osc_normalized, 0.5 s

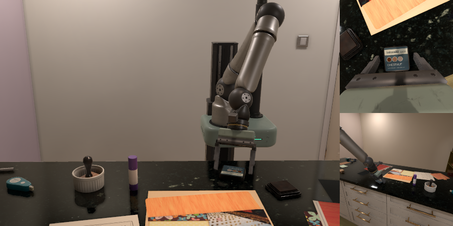R 551 -74 21, 45 -15 -88, -32 -95 0, 96. Camera 1498 -285 476, -96 1 -28, 1 100 0

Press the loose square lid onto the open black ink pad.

[-0.001, 0.004, -0.022, 0.000, 0.000, 0.000, -0.02]
